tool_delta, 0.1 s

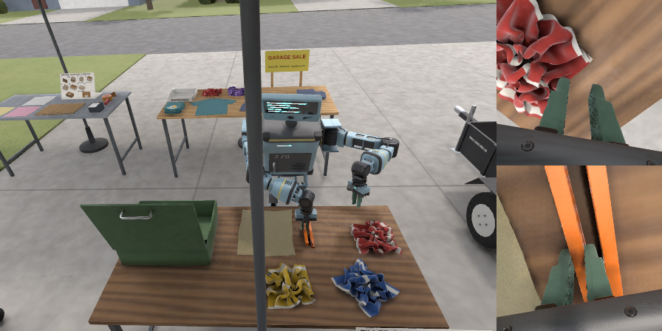R 257 1233 1191, 0 100 0, 100 0 -4, 13. L 528 1095 1220, 0 99 -14, -46 12 88, 22. Base. Camera 1265, -3 56 83, 100 5 0

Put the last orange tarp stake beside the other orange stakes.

R500500503500500500495 B500500500
